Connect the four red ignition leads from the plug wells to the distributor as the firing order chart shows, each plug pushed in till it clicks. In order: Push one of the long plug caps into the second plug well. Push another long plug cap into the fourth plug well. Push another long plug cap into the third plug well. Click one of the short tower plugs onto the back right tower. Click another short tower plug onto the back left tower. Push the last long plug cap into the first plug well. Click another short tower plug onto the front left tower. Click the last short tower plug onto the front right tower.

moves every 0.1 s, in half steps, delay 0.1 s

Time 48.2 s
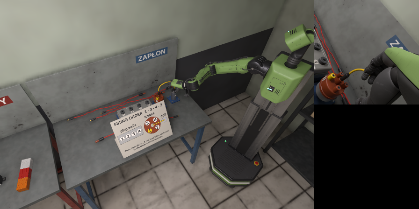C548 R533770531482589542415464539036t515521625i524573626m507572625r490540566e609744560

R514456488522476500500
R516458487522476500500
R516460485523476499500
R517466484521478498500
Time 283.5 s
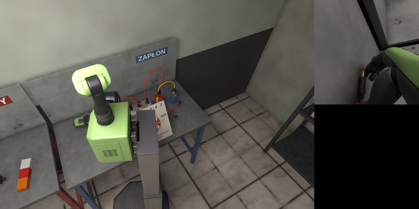C548 R344833495480581556403493477054t515512624i524581626m506582625r490540566e431750455

R496500507501500503500
R495498509
R495498509502500501500
R497500510
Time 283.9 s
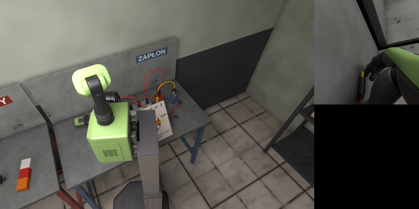C548 R344833497479580556403492477054t515512624i524581626m506582625r490540566e429750455

R497500510504498502500
R495500509
R494500506502498501500
R495500504498504499500
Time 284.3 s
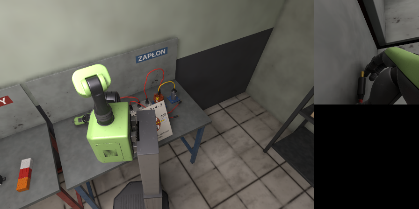C548 R343833499478579558403491476054t515512624i524581626m506582625r490540566e427750455

R497500505495510497500
R497498505492512498500
R497498505490514497500
R497498505490516497500
